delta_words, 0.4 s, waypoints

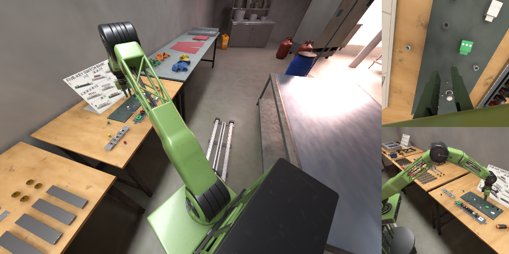R -519 618 915, 0 100 0, 97 0 24, 22. Base. Camera 676, 0 74 68, 100 0 0

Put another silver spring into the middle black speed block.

R left 67 down 25 away 31 ccw 34 B500500500
